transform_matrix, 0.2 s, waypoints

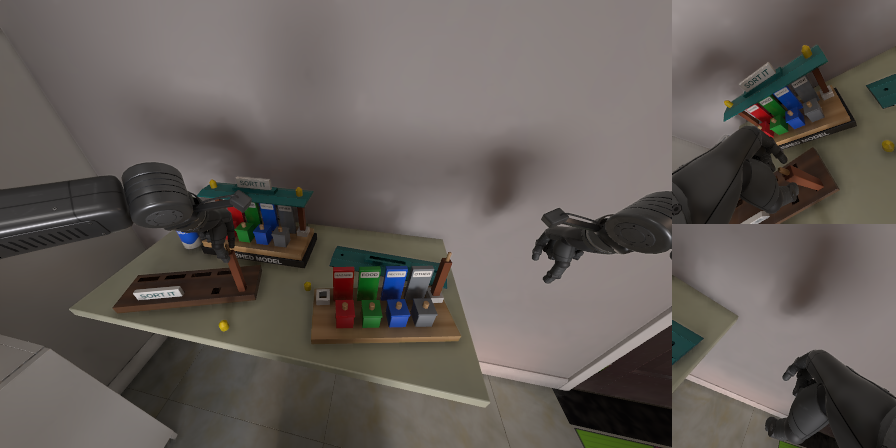R 498 -465 120, 0 0 -100, 95 -31 0, 37, tips 15 11 124, 15 83 126, 6 43 74, -10 40 66, -21 39 59. L 494 257 157, 0 0 -100, -99 -16 0, 17, tips 15 -24 124, 15 -70 125, 7 -43 74, -10 -40 65, -21 -39 60. Base. Camera 119 2 501, 81 2 -58, 3 -100 0
right matrix: 0.306 0.952 -0.003 0.498 0.952 -0.306 0.001 -0.465 0.000 -0.003 -1.000 0.120; gripper: 0.037; thumb: 0.015 0.011 0.124; index: 0.015 0.083 0.126; middle: 0.006 0.043 0.074; ring: -0.010 0.040 0.066; little: -0.021 0.039 0.059
left matrix: 0.156 -0.988 -0.002 0.494 -0.988 -0.156 0.000 0.257 -0.001 0.002 -1.000 0.157; gripper: 0.017; thumb: 0.015 -0.024 0.124; index: 0.015 -0.070 0.125; middle: 0.007 -0.043 0.074; ring: -0.010 -0.040 0.065; little: -0.021 -0.039 0.060
base: 0.000 0.000 0.000

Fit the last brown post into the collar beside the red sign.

right matrix: 0.306 0.952 -0.003 0.498 0.952 -0.306 0.002 -0.465 0.001 -0.004 -1.000 0.120; little: -0.022 0.039 0.060
left matrix: 0.156 -0.988 -0.002 0.494 -0.988 -0.156 0.000 0.258 0.000 0.002 -1.000 0.151; gripper: 0.018; index: 0.015 -0.069 0.125
